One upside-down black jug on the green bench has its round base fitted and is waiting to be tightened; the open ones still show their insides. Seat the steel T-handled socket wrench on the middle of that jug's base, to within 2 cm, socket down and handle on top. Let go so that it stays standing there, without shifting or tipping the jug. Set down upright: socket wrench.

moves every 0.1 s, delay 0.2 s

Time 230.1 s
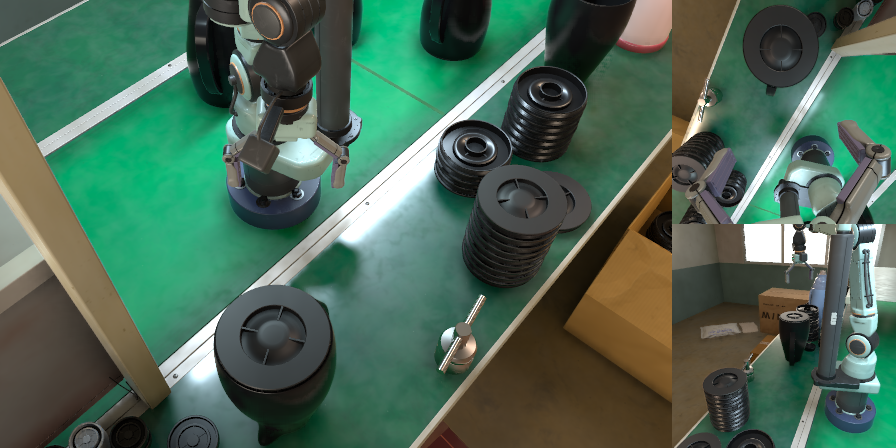C554 R489624357494600494400494497092e479584421

hold
R503505501501502499500
R507512502503506497500
R511520503504511495500
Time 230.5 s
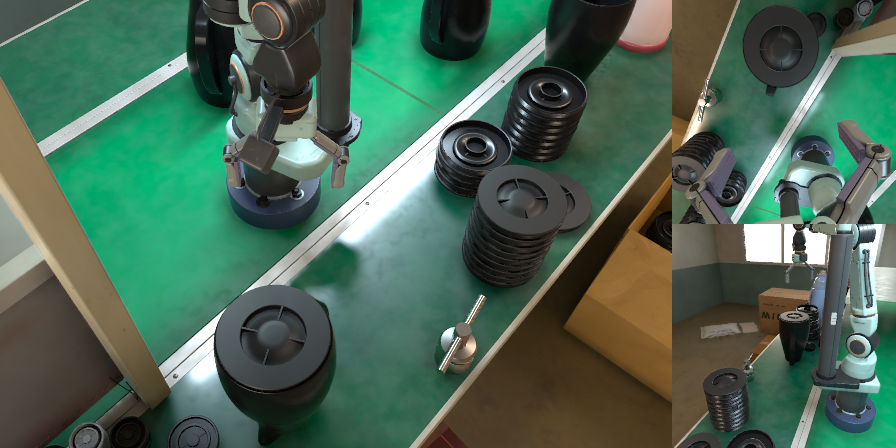C554 R489625357494600494400494497092e479584421

R513523503505515493500
R515525504504518491500
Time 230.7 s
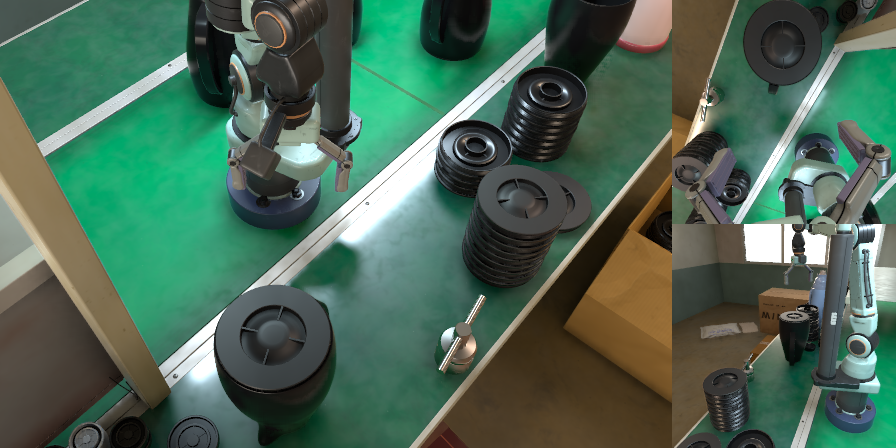C554 R490626357495600495400495499092e480585421

R515525504504520490500
R515525504503520490500
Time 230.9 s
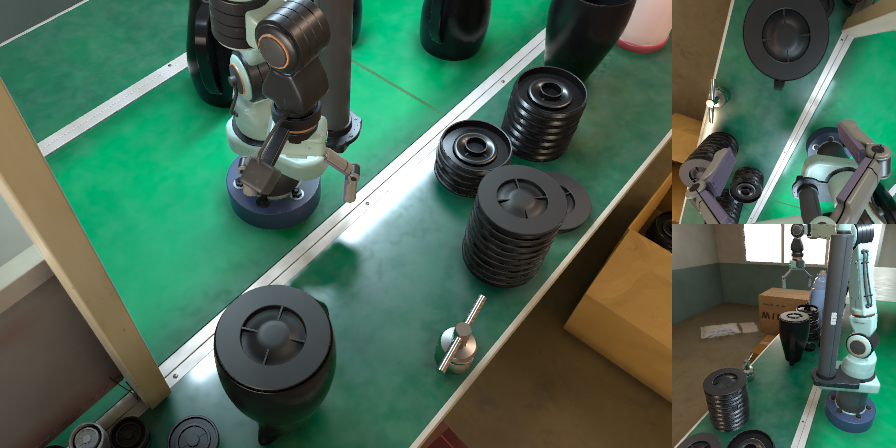C554 R493631358500600499401500511092e480585420

R514524504503520490500
R514524504503520491500
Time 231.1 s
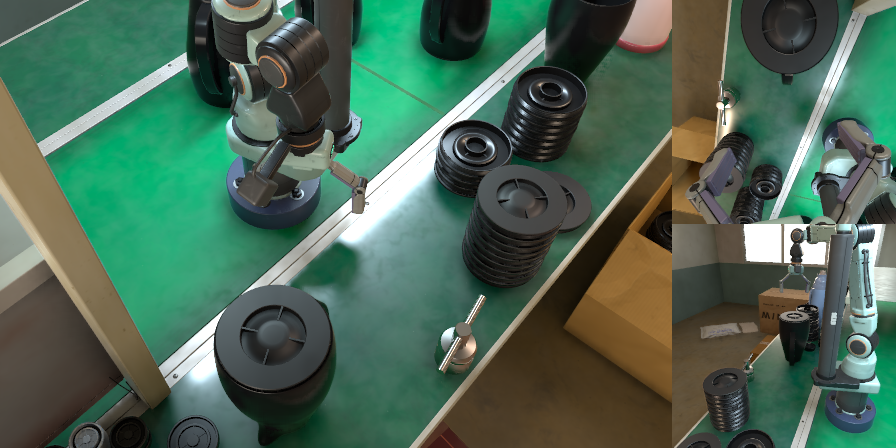C554 R496636359507600501403506523092e480585421

R514524504503521491500
R515525505503521491500
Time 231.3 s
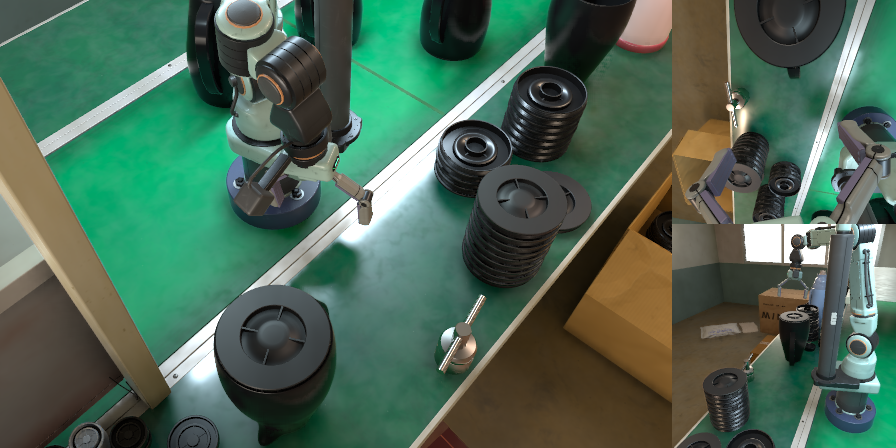C554 R498640359513599502407512535092e480584421

R515525505502521491500
R515525504502521492500
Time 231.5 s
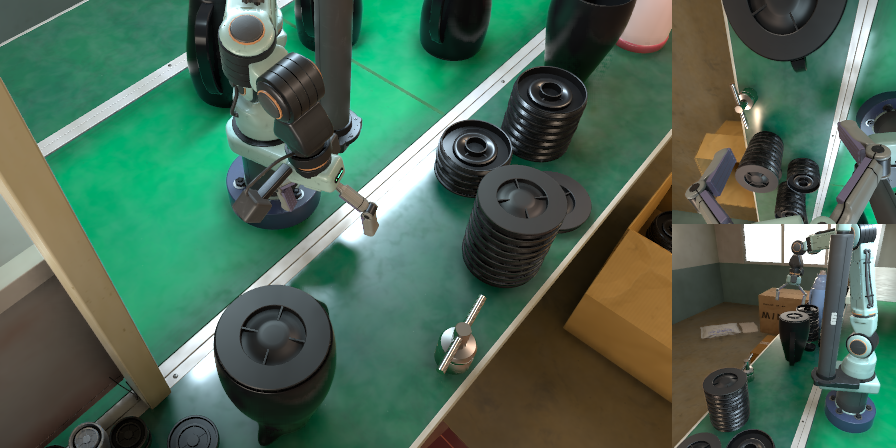C554 R501645360519598502413516547092e480584422

R515526504502521492500
R515526504502521493500
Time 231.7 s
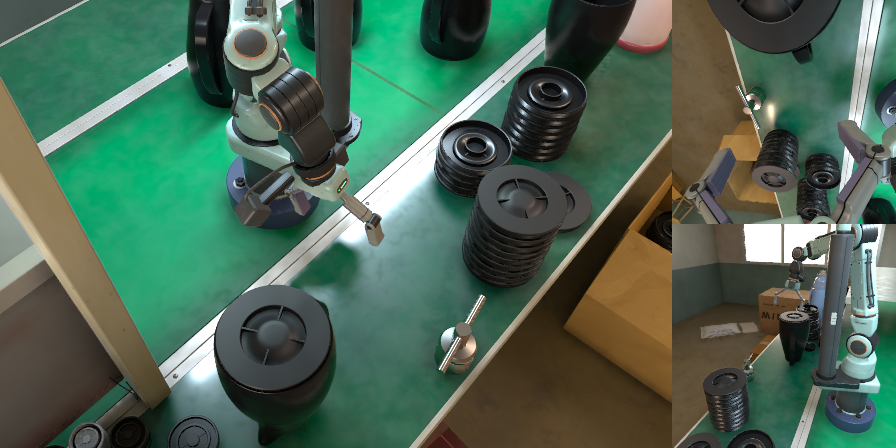C554 R504649361524597500421520559092e479584423

R515526505501521493500
R515526504501521493500
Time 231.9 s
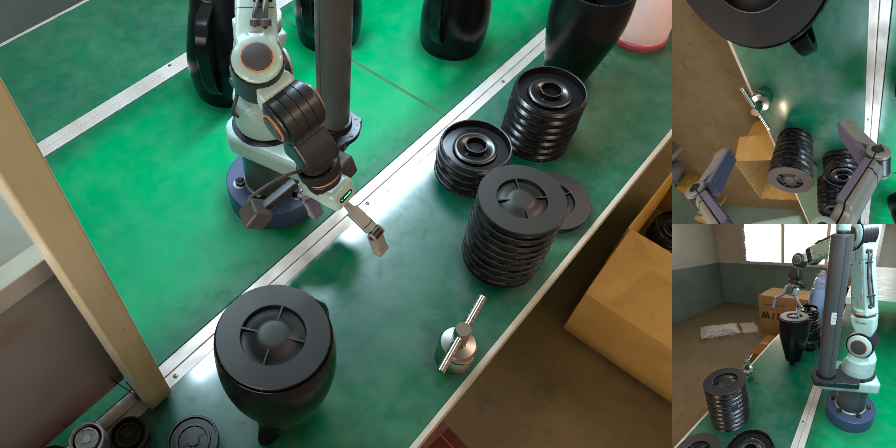C554 R506653361528596499428521566092e479584423

R515526504500521493500
R515526504501522493500
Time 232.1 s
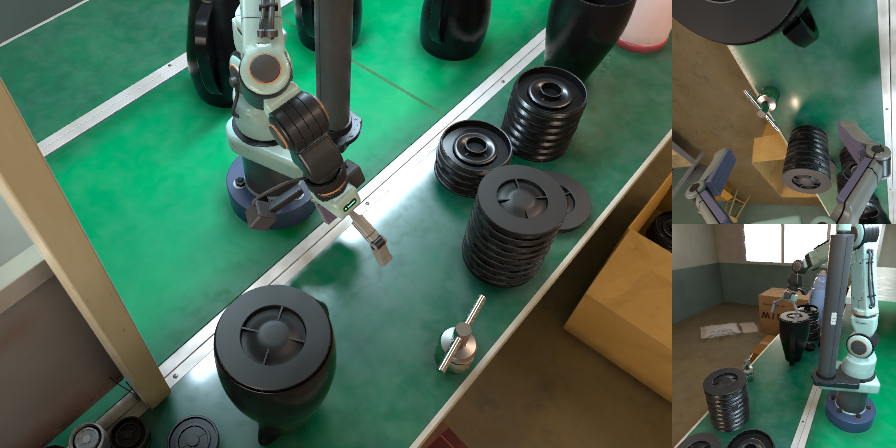C554 R509659363532594495442524577092e479584424

R514526504501522493500
R514525504502521493500
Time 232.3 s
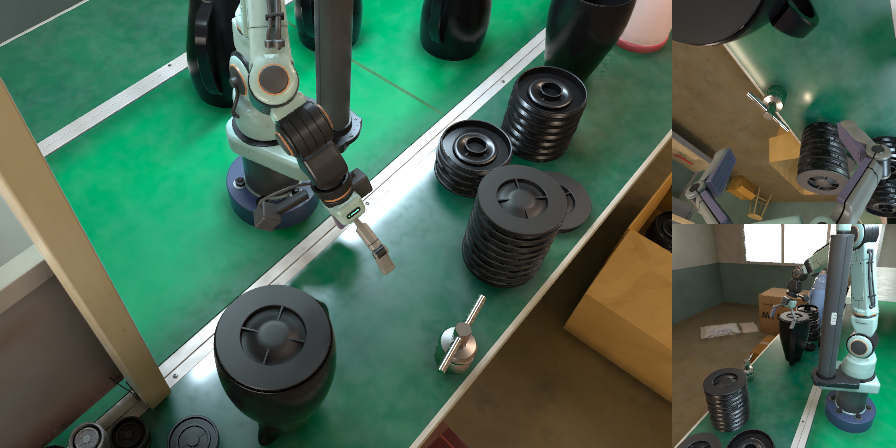C554 R512664363535593491453526584092e480584424

R515525504502521492500
R515525504502521492500
